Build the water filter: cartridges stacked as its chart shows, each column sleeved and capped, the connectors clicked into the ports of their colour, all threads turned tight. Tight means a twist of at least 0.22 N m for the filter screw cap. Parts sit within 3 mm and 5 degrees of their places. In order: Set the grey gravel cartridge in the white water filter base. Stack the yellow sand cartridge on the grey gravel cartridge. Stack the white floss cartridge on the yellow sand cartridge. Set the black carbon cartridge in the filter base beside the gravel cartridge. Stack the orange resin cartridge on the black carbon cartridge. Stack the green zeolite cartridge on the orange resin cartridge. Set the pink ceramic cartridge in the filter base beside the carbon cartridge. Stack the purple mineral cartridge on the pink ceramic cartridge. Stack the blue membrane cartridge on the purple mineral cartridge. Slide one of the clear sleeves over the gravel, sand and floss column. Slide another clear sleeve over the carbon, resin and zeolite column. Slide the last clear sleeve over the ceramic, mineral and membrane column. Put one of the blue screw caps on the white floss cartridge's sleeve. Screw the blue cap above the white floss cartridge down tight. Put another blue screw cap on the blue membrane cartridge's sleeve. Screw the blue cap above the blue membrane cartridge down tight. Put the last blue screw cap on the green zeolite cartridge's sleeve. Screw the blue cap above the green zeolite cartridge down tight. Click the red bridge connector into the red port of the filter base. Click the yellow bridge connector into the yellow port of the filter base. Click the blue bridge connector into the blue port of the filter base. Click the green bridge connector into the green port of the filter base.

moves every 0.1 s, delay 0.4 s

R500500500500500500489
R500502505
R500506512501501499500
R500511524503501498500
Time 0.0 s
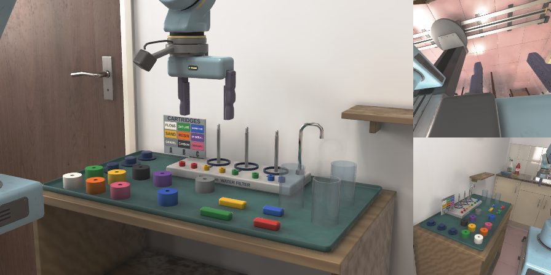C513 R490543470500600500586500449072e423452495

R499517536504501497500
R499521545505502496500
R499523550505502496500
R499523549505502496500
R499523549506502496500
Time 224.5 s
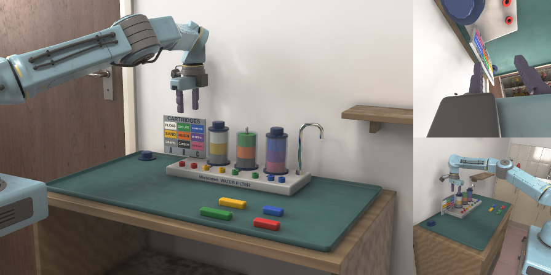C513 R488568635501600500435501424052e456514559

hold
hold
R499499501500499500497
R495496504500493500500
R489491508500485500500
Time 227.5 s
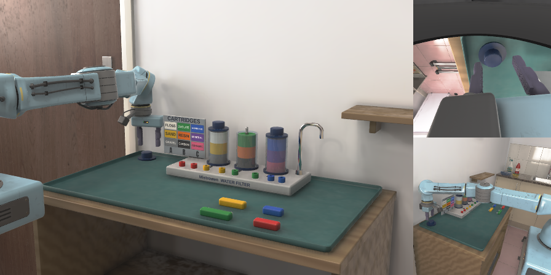C513 R446603669500600500596500471049e428545590

R496516494501500501500e513511492
R499519498
R502515499
R504508498
R503502499
hold
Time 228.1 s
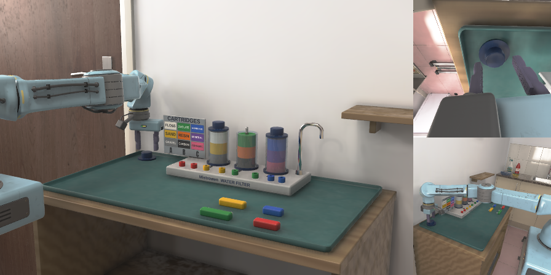C513 R444607667500600500596500471049e433547587

hold
R500500500500500500481
hold
R501500500
hold
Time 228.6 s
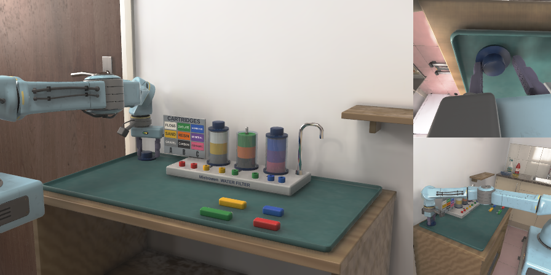C513 R445611667499600501596501471049e433549586

hold
hold
R500500500500500500494
hold
hold
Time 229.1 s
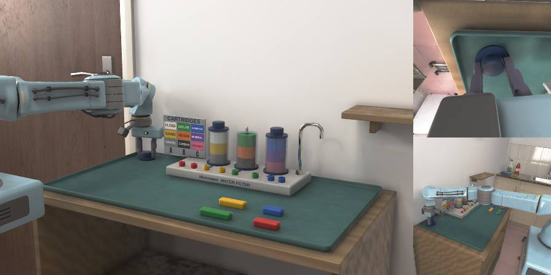C513 R446611667499600501596501471035e433549586

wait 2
R500492499
R499483498
R494473491
R489469483
R485472474
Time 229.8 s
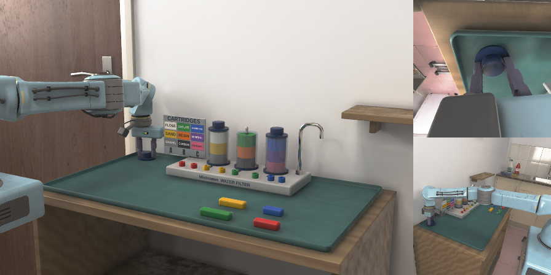C513 R446611667499600501596501471035e433549586

R482480468
R480486466
R480486467e521483476
R482488471e516486480
R488492480e510490486
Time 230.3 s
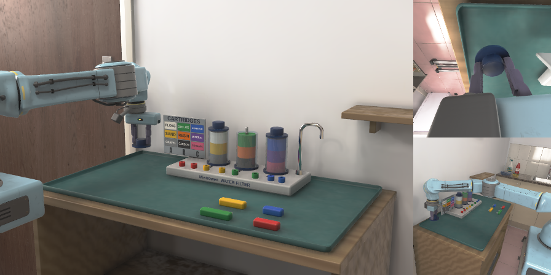C513 R441598660500600501596500471035e444539578

R493495487
R497498495
hold
hold
R500500500
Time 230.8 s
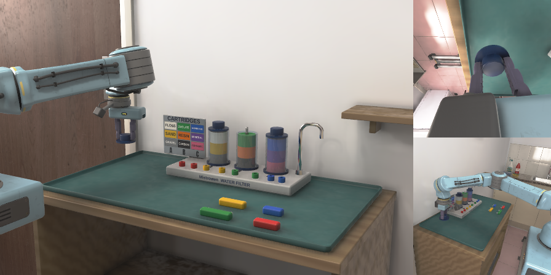C513 R432591644500600501596500471035e455531566

B500497500
B500489500
B500477500
B500464500
B500453500
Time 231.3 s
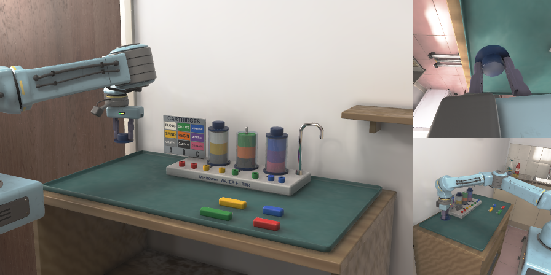C513 R432591643500600500596501471035e455530565

B500445500
B500441500
B500440500
B500442500
B500448500
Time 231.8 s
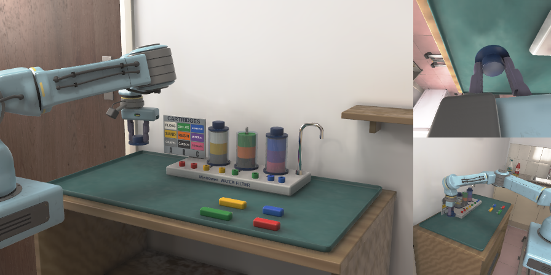C513 R447591634500600500596500471035e467530558

B500456500
B500467500
B500480500
hold
hold
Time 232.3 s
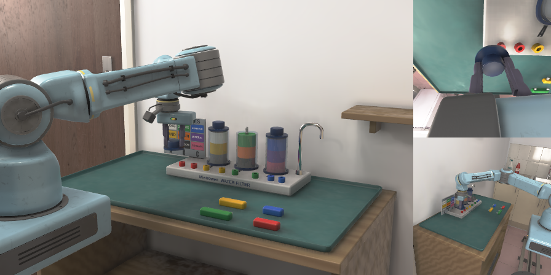C513 R473591618499600501596501471035e494530542

hold
hold
hold
hold
R505496495500497500500
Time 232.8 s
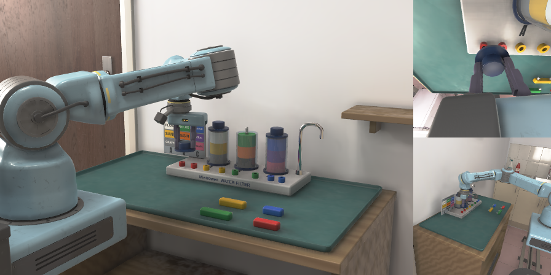C513 R479591615500600501596501471035e503530537

R512491489500493500500
R522483481500488500500
R531478476500483500500
R539474477500480500500e517495471
R543474484500480500500e513500477
R547475493499480500500
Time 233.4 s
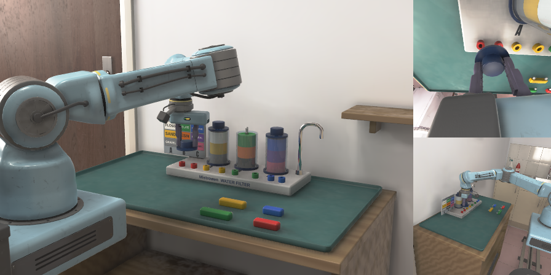C513 R481589613500600501597501476035e504529534

R548477500500482500500
R547479507500483499500
R543484510500486499500
R530494515500492499500
R517504517500497500500
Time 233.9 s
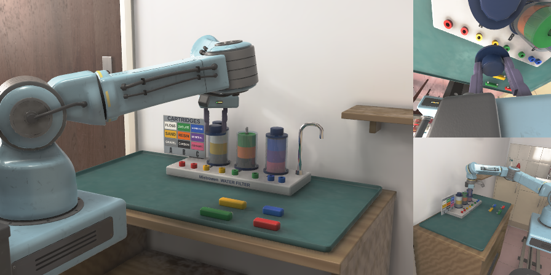C513 R502576603499600500599501511035e511527522

R507508512
R502507505
R501504500
R499502501
hold
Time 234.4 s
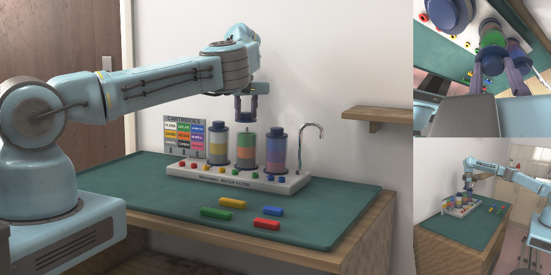C513 R521570609499600500595501531035e507528530

R500501500
hold
hold
hold
hold
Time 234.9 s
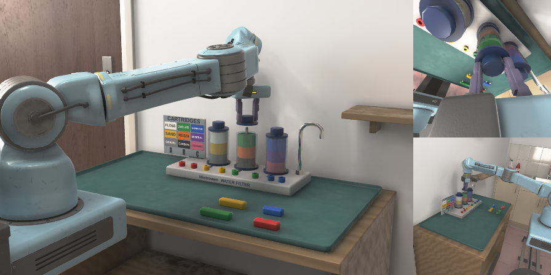C513 R522572611499600500595501531035e507529531

hold
R499500501
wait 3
R499502500e501506500
R499505500e501506499
R500509500e501508499
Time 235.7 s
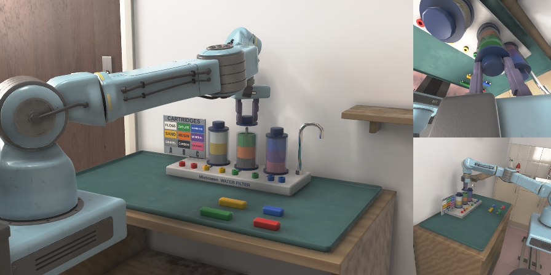C513 R522572611499600500595501531035e506529531

R500510500e501508499
R500510500e501506499
R500508500
hold
hold
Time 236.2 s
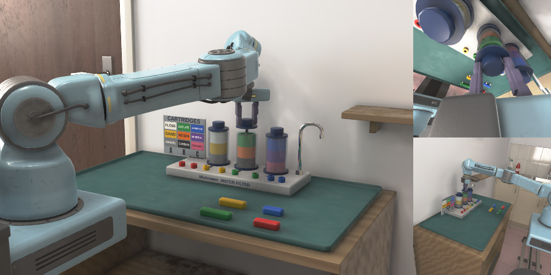C513 R522575611499600500595501531035e507532531

R499501502500511499500
R499501504500524499500
R499501506500537499500
R500501508500546500500
R501501508500551500500
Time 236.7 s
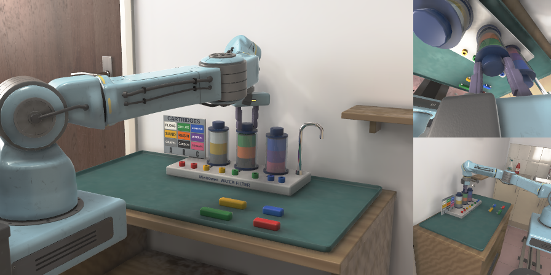C513 R522578611499600500596501529035e507534531

R502501508500551500500e492492509
R504501507500552500500e492494510
R505501506500552500500e492495509
R506501505500551500500e491493508
R506501503501550500500e494492507
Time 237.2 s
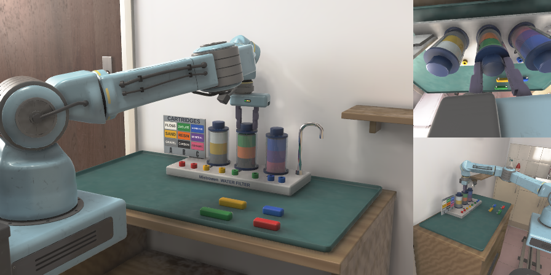C513 R522578614500600500589500454035e504528534

R507501502501552500500e495494505
R507501501501552501500
R506500499501551501500
R506500498501549501500
R504500497501541500500
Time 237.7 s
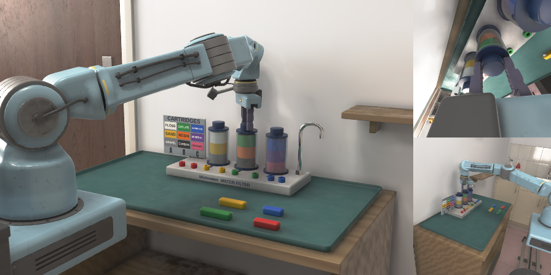C513 R526578616501600500514500401035e500524538

R502500498501530500500
R501500499501517500500e503500497
hold
hold
hold
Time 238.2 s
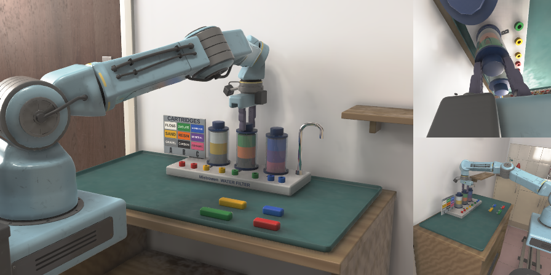C513 R529578615500600499434500425035e498521540

R499500501501500500517
hold
hold
hold
hold
hold
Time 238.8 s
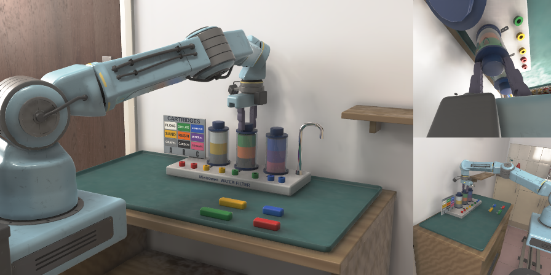C513 R529578615500600500427500431036e499521539

R501499500
R503498501
R504497503500493500500
R501497505499482500500
R497498506499469499500
R493499506500458499500
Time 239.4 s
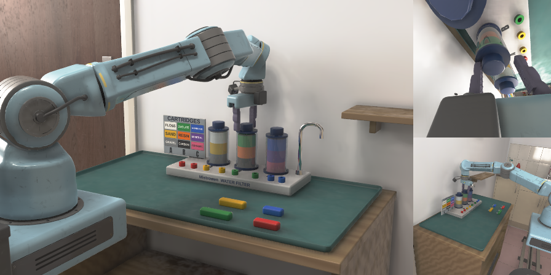C513 R529578615500600501427500431052e499521539

R491500504500451500500
R489500503500448500500
R488501501500446499500
R489500498500448499500
R489500496499447500500
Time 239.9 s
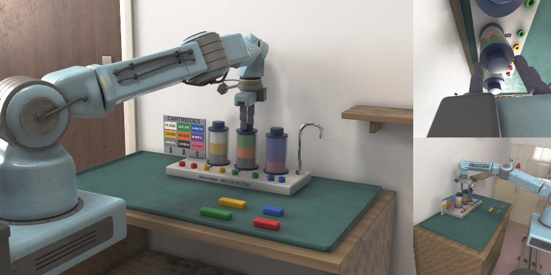C513 R528576618500600500471500404052e497524542

R490500494499447500500e510509489
R491500492500447500500
R493500490500447500500
R495500489500448499500
R497501489500448499500
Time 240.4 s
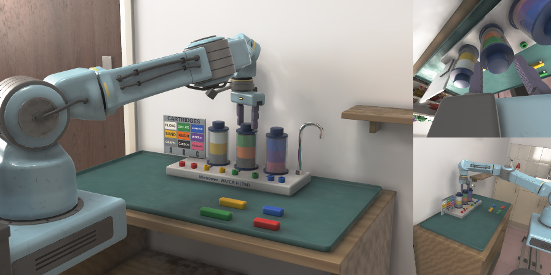C513 R522576617500600500564500423052e500525539

R500501490500454500500e509515488
R502503493500464500500
R504504496500476500500
R505503499500490500500
R505502501500498500479
